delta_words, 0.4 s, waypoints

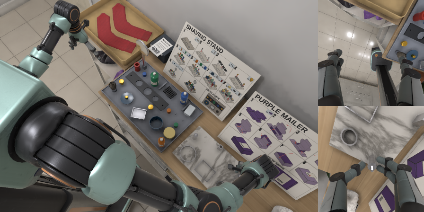R 336 965 110, 0 100 0, 24 0 97, 25, tips 0 -21 145, 12 20 147, -12 20 146. L -355 843 674, 0 100 0, 88 0 -47, 126, tips 0 75 145, 12 -74 147, -12 -74 147. Base. Camera 1032, 0 91 41, 100 0 0

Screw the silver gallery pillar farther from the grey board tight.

R right 2 ccw 53 open 1t500499500i500500500m500500500 L left 1 down 1 tipaway 0 B500500500
